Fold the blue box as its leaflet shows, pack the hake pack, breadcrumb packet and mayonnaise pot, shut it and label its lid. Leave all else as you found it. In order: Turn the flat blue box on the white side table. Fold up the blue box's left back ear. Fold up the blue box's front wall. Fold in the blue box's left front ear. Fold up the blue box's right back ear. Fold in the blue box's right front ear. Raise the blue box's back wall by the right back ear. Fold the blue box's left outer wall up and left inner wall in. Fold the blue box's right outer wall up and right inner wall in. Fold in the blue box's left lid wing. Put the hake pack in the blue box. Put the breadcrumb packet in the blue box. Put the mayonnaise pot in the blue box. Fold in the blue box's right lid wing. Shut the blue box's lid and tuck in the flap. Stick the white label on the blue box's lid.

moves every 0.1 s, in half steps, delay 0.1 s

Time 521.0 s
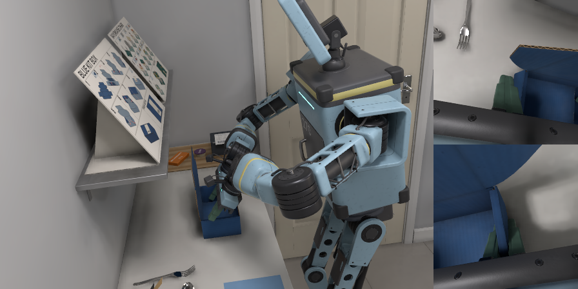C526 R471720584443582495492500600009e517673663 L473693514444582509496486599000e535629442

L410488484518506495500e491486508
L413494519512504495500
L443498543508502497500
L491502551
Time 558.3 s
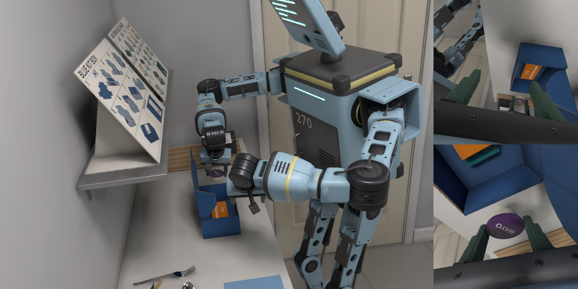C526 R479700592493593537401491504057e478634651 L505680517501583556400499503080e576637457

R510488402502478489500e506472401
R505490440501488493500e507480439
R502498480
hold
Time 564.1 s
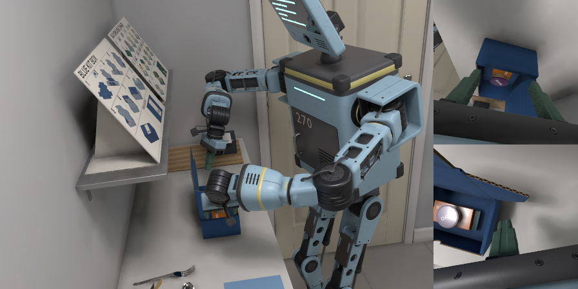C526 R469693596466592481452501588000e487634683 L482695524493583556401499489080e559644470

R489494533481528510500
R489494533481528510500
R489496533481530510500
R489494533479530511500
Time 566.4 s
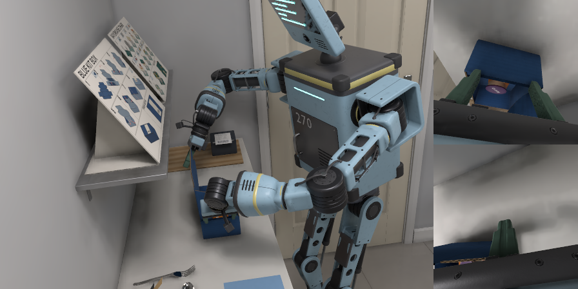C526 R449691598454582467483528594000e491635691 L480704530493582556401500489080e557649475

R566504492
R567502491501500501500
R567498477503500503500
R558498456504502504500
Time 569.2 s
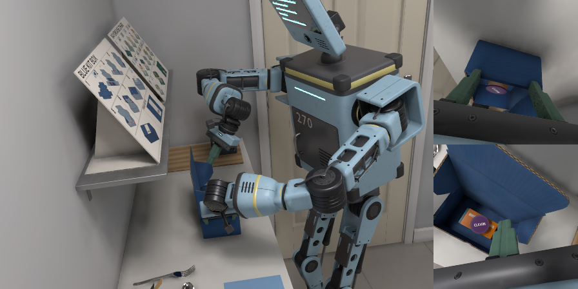C526 R475670568447584490430463560000e478619646 L480704530495582558401502489080e556650476

R495472488521472503500
R495472488520472505500e504468487
R495472488520472505500e505466488
R495472488521472503500
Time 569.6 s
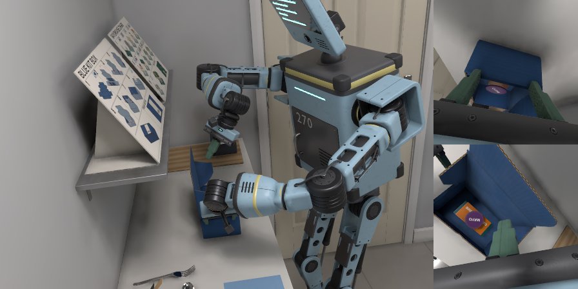C526 R475664565446584491420453537000e479612642 L480704530495582558401502489080e556650476

R495470488521472503500
R495472488521472503500
R495472488521472503500
R497472489521470503500
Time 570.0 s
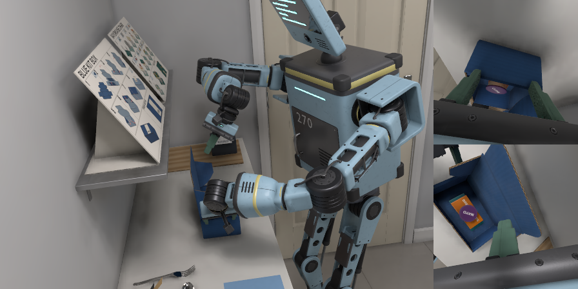C526 R474658563446584493416447514000e480608640 L480704530495582558401502489080e556650476

R497474489520472502500
R497484492511484502500
hold
R497500500500500500500
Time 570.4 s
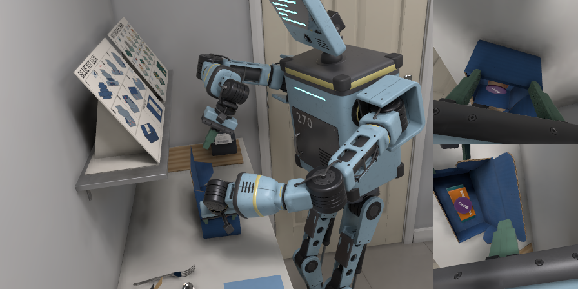C526 R474653561445583494417445491000e481604638 L480704530495582558401502489080e556650476

hold
R491500498
R460500491500502500500
R427500486
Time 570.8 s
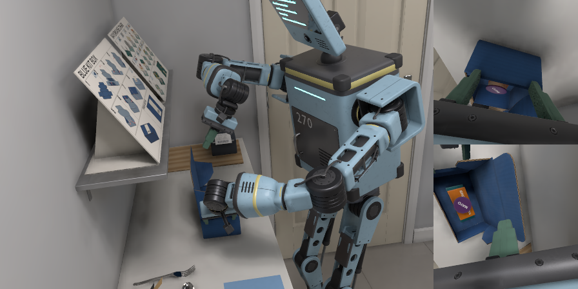C526 R472653560445584494417445492000e481604638 L480704530495582557401502489080e556650476

R414504482500504500500e498506496
R418512483e498508490
R444536487500502500500e497520492
R476558494
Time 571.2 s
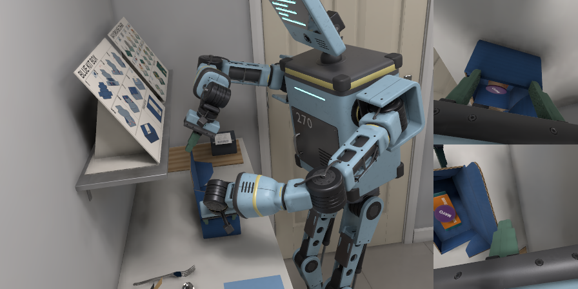C526 R456654557445584496417445494000e480607636 L480704530495582558401502489080e556650476

R521542500
R558520504
R581510505
R590516505
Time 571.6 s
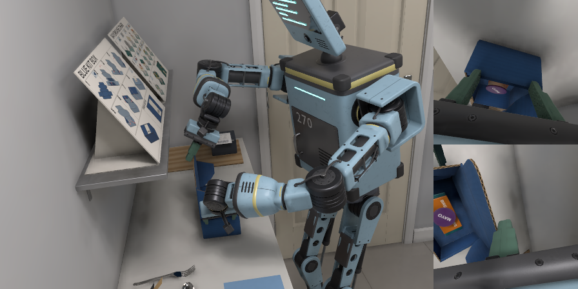C526 R463662557445583496417445494000e480610636 L480704530495582557401502489080e556649476

R590526505e502500480
R584534505
R571538505
R557540503501500499520
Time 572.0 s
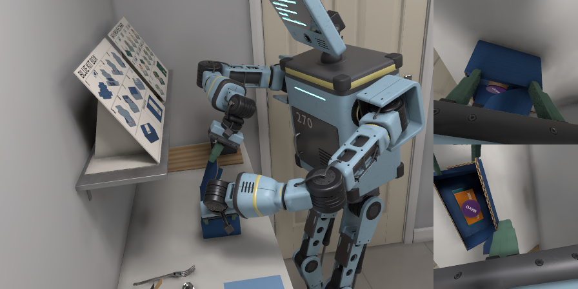C526 R482667559445583496417444494000e480611631 L480704530495582557401502489080e556650476

R548548500
R540554501500500497534
R528558501
R521560500500500500526
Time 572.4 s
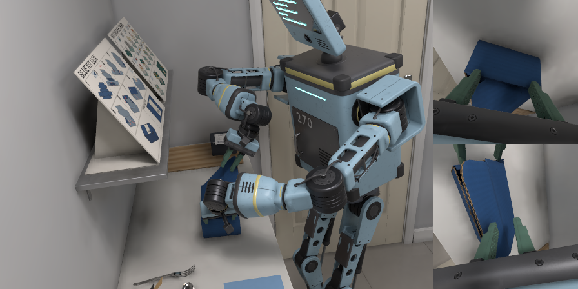C526 R492677559446584496416445494039e481617625 L480704530495582558401502489080e556650476

R516562501e502530480
R513564501500500500526
R507564501
R503562500501500499526
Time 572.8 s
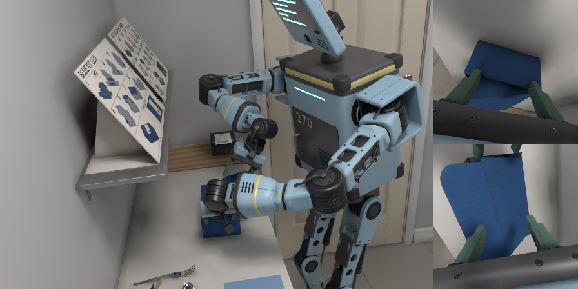C526 R496691560445583496417445494079e481625621 L480704530495582558401502489080e556650476

R497554500
R496546499500500500516
R490542499
R490542499
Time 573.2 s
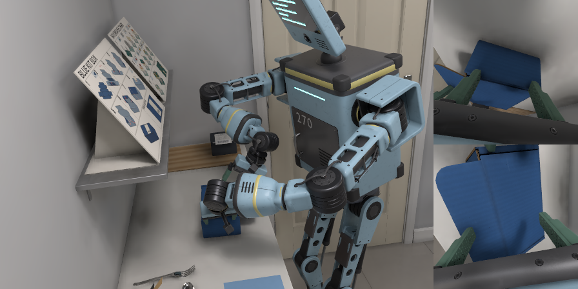C526 R495701560445583496417445494109e481631621 L480704530495582557401502489080e556650476

R484538499
R480532498500500503500
R477528498500500508500
R479528500499500510500e504508493
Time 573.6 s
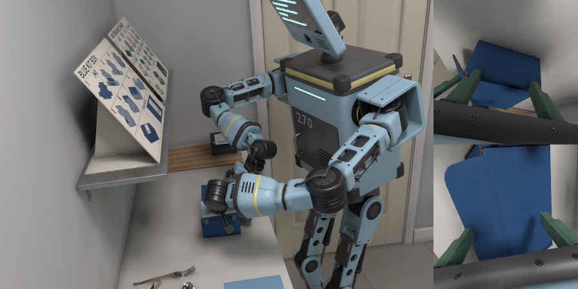C526 R493707559444583496417444494109e482634621 L480704530495582557401501489080e556650476

R482532500499500510500
R486534501499500510500
R495532503499502507500
R503522505500502503500
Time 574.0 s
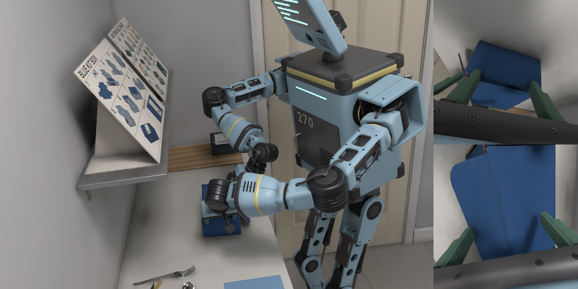C526 R494710559443582495418443493109e482636619 L481704530495582557401501489080e556650476

R517496502501500490500
R530472500500500476500
R521468500500500473500
R508474500500500476500
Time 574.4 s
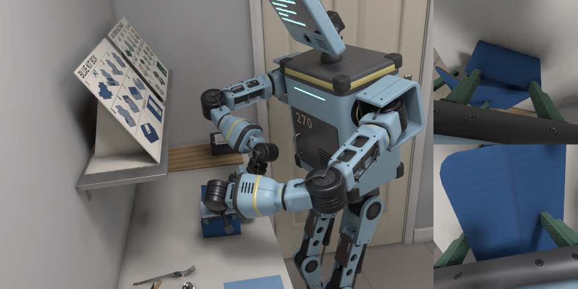C526 R498708560453588496412452494110e481635623 L480704530495582557401502489080e556650476

R503476500502500477500
R500476500503500479500
R496476499502500480500
R493476499500500479500
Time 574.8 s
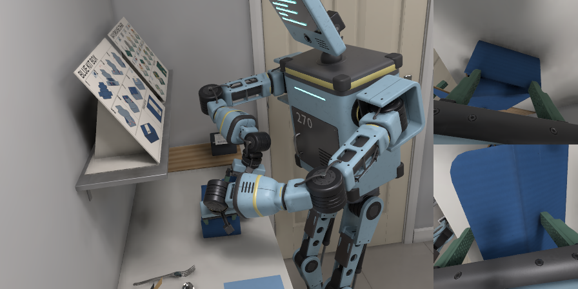C526 R499703560468595498406467493110e480632628 L480704530495582557401502489080e556650476

R490474499500500479500
R489476498502500480500
R493486499e498488509
R496498499501500496500
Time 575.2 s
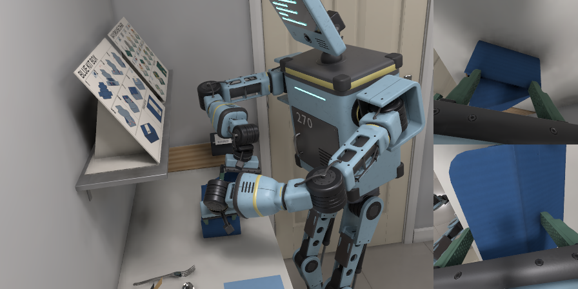C526 R497697560481598498402481493109e479629632 L480704530495582557401501489080e556650476

hold
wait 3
R497504500
hold
R497504500
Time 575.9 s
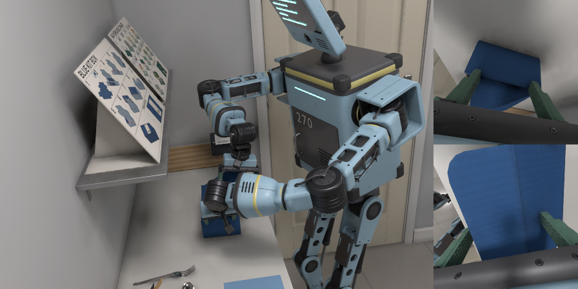C526 R497697560482598499402482493109e479629631 L480704530495582557401502489080e556650476

hold
hold
R496496499501502484500
R493490496501504469500
R490488496502506462500
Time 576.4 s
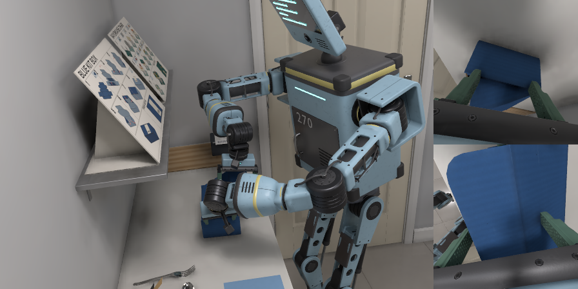C526 R497696560489599499401489494109e479630632 L480704529495582557401501489080e556650476

R491490498502506464500
R486496498501504484500
R479506500499502504500
R472514499500500518500
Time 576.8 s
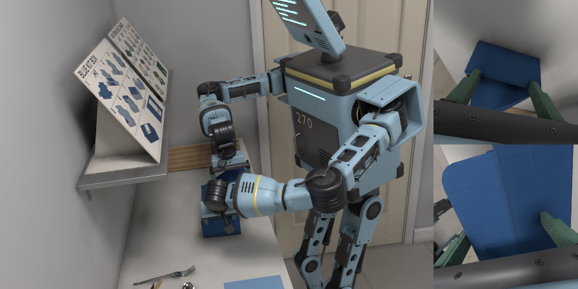C526 R495695559507600500400507497110e478632635 L480704529495582557401502489080e556650476

R463520499500500524500
R457526499500500521500
R452530500500502518500
R446528497500504518500
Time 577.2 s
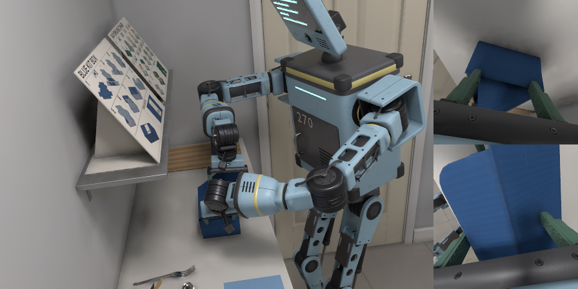C526 R488697559489599499401489495110e478631634 L480704530494582557401501488079e556650476

R449526497501504517500e498498496
R466518496499504510500
hold
R493500499
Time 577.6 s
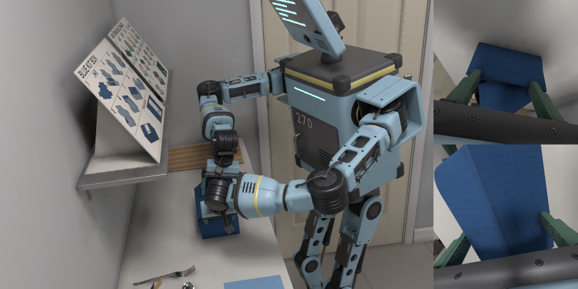C526 R482701559480598500402480496110e478631634 L480705530493582557401500488080e557650475

hold
hold
R496502499500502500460
R496502499500502500460
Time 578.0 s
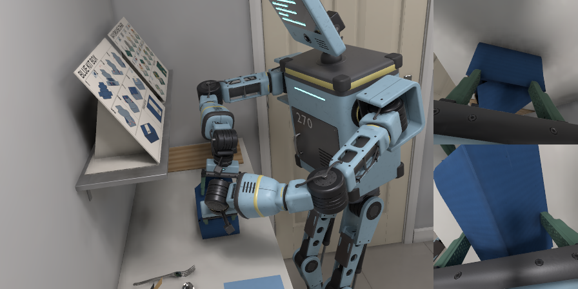C526 R482700559481598499402481497106e478631634 L480705530493582557401499488080e557650475

R494502497500500500460
R503510500500498497490
R511516499500498494490
R510514498500498492492
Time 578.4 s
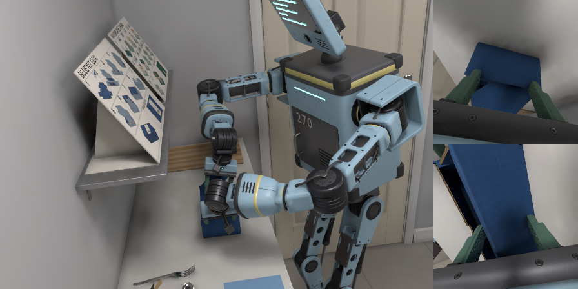C526 R481700559479598500402479497076e478630634 L480705530494582557401501489080e557650475

R503506497500500494500
hold
hold
hold
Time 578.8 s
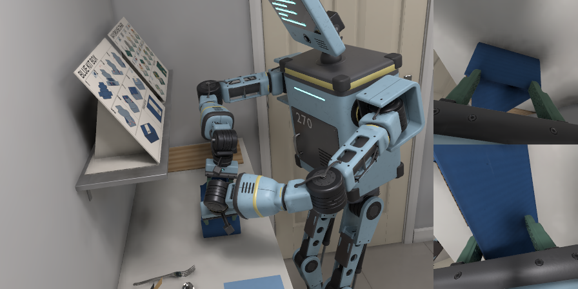C526 R481700559480598500402480497062e478631634 L480705530495582557401501489080e556650475

hold
R499500499500500500500 L499500499500500500500
hold
hold
R500502500 L500502500
